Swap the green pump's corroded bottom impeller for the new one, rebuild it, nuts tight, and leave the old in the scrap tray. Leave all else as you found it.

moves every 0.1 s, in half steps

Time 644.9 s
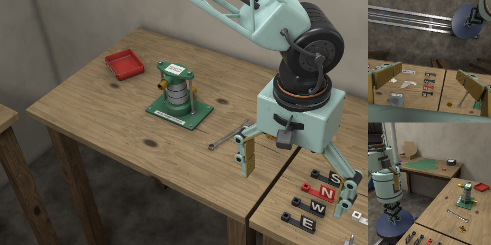C542 R540687401500600500418500558176e446532386

hold
R497494506500504500500
R494486515500508500500
R485480538500518500500
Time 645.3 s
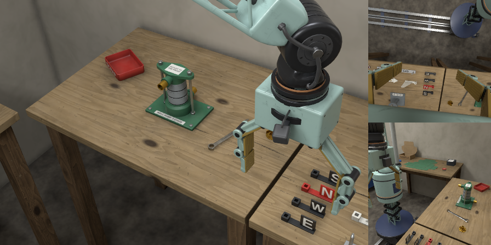C542 R539685404500600500421500562176e445531386

R475480564500530500482
R465482586500540500500
R461486596500544500475
R459490601500544502500
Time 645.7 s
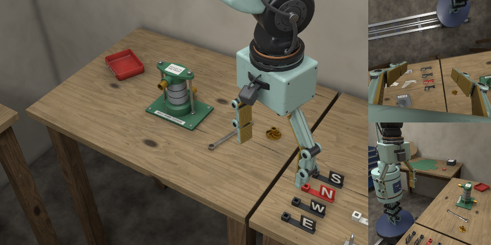C542 R532682423501600499443501582143e440529394

R458492603502544502479
R458494603502544502500
R458496603504544501479
R460498604504544501500
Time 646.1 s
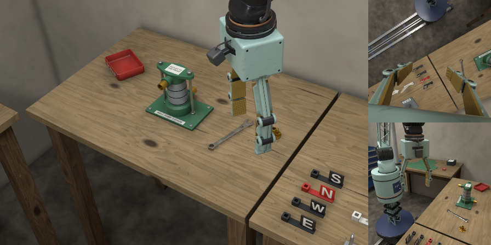C542 R523680445501600499474501597113e435529404

R460496603504544501479
R460498603502544502500
R460500603502544502479
R458502605504544501500
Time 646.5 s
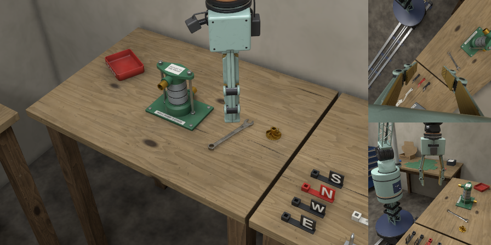C542 R515680467501600498508502600083e432530415

R458502603504546501479
R460502603504546501500
R460504604504544501479
R460506603504544501500
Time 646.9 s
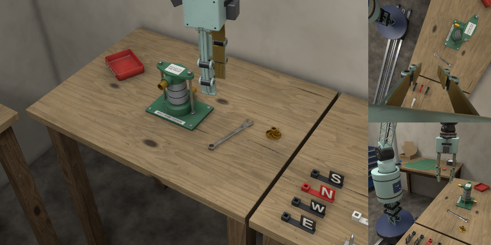C542 R506680490500600498541501591052e429532426

R460506604504544499479
R460506603504544499500
R458508603504546501491
R460512603504546501500
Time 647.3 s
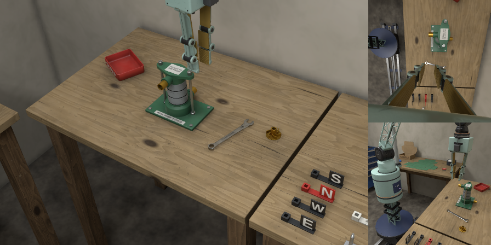C542 R497682512500600498570501572034e427537438

R460512603504544501500
R461516598504542499500
R466520592504540499500
R473522570504532501500
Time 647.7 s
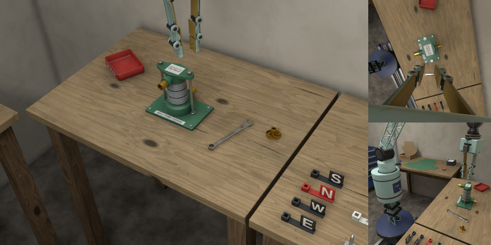C542 R489685533500600498588500547034e425543451

R486522542504522501500
R494516517504512501500
R499508506
hold
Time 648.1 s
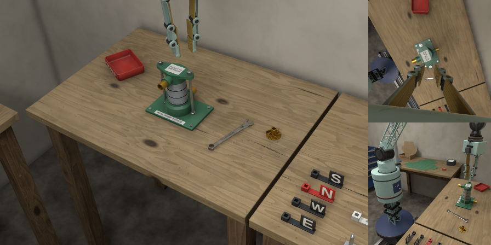C542 R488688537500600499592500540034e425546455

hold
hold
hold
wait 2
R504508497500498500496
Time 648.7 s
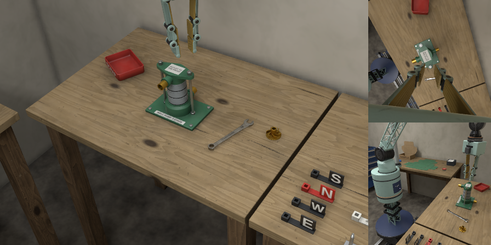C542 R488688537500600500592500540034e426546455

R507516493500496500487
R511528490500492500500
R511534488500490500500
R509542493
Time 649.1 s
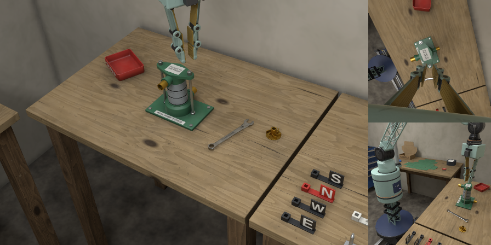C542 R490694535499600500589501545021e428548455

R504546497
R500542500
R500536500
R500526500502500498500
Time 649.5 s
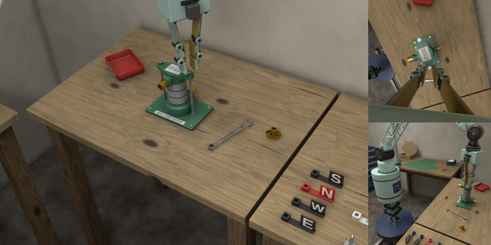C542 R490702534499600500589501545021e430551458

R500520500
hold
hold
hold
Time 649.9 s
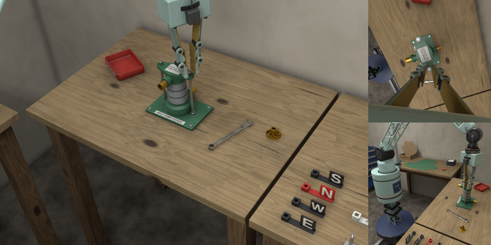C542 R490705534500600500589500545021e431552459

R500500500500500500479
hold
hold
hold
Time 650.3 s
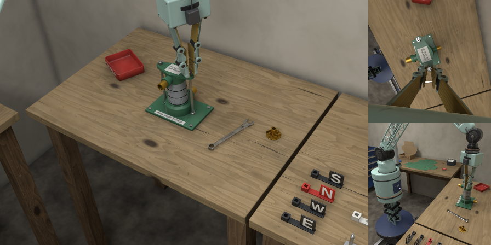C542 R490705534500600500589500545012e431552459

hold
hold
hold
hold
R500498500500466500500
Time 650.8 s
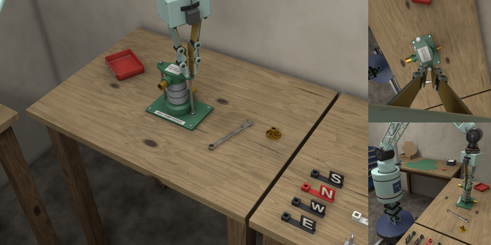C542 R490705534500600500588500547012e431552459

R500498500500432500500
R500498500500420500500
R500498500500420500500
R500498500500420500500
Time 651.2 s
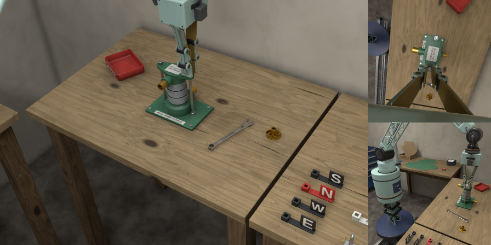C542 R490705534500600500546500589012e431552459

R500498500500420500500
R500498500500420500500
R500498500500420500500
R500498500500420500500
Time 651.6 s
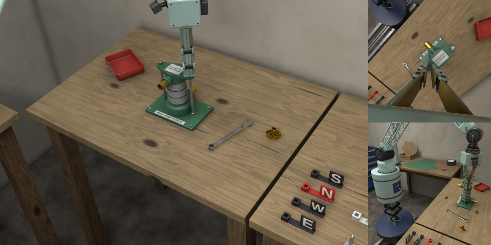C542 R490705534500600500487500599011e431552459

R500498500500420500500
R500498500500420500500
R500498500500420500500
R500498500500420500500
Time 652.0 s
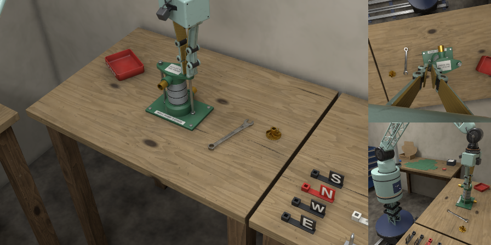C542 R490705534500600500433500574011e431552459

R500498500500420500500
R500498500500420500500
R500498500500420500500
R500498500500420500500
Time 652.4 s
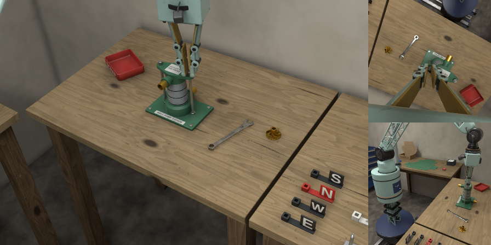C542 R490705534500600500403500523011e431552459

R500498500500420500500
R500498500500420500500
R500498500500420500500
R500498500500420500500
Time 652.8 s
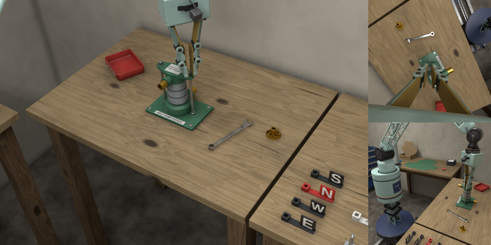C542 R490705534500600500407500463011e431552459

R500498500500422500500
R500498500500422500500
R500498500500420500500
R500498500500420500500
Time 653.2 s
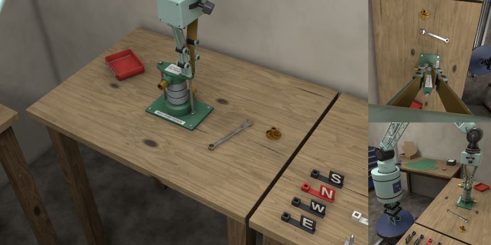C542 R490705534500600500444500417011e431552459

R500498500500420500500
R500498500500420500500
R500498500500420500500
R500498500500420500500
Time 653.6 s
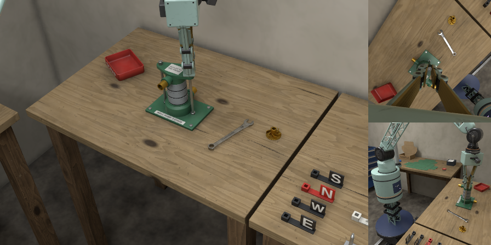C542 R490705534500600500502500400011e431552459

R500498500500420500500
R500498500500420500500
R500498500500420500500
R500498500500438500510
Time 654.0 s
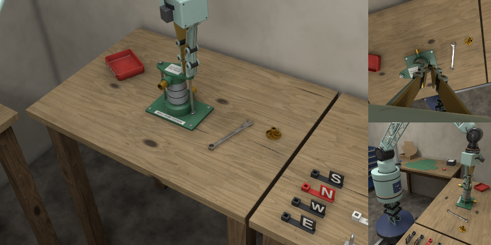C542 R490705534500600500557500418011e430552459

R500498500500470500500
hold
hold
hold
hold
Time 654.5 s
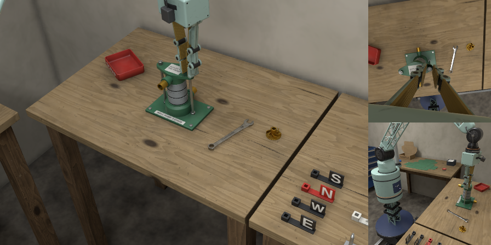C542 R490705534500600500563500422022e430552459

R500500500500520500500
R500500500500552500500
R500500500500574500500
R500500500500582500500
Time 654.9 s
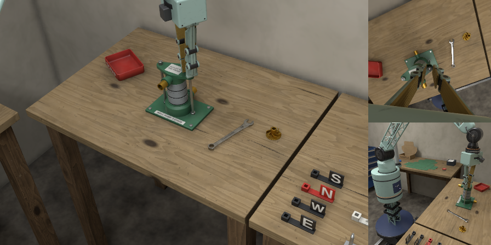C542 R490705534500600500534500406022e430552459

R500500500500582500500
R500500500500582500500
R500500500500582500500
R500500500500582500500
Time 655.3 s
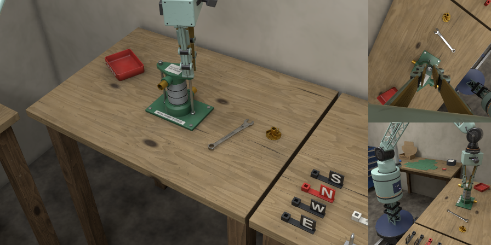C542 R490705534500600500481500402022e430552459

R500500500500582500500
R500500500500582500500
R500500500500582500500
R500500500500582500500
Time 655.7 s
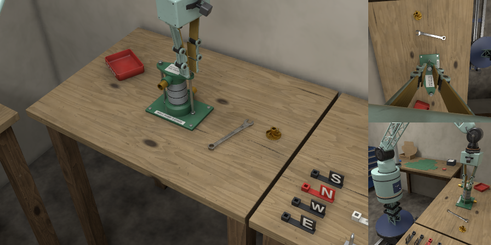C542 R490705534500600500422500437022e431552459

R500500500500582500500
R500500500500582500500
R500500500500580500500
R500500500500580500500
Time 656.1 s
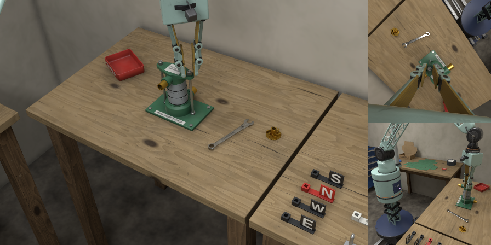C542 R490705534500600500400500494022e431552459

R500500500500582500500
R500500500500582500500
R500500500500582500500
R500500500500582500500
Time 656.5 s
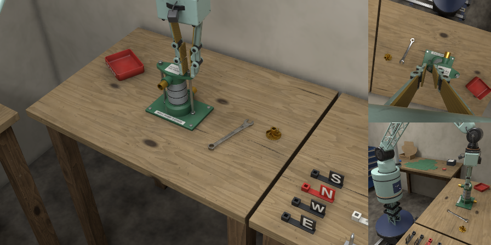C542 R490705534500600500415500553022e431552459

R500500500500582500500
R500500500500582500500
R500500500500582500500
R500500500500580500500
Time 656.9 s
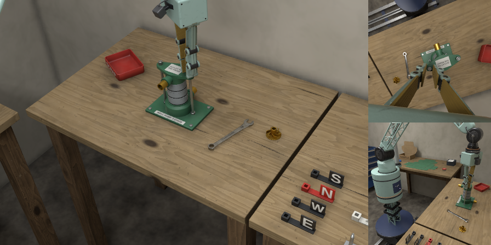C542 R490705534500600500462500593022e431552459

R500500500500580500500
R500500500500582500500
R500500500500582500500
R500500500500582500500
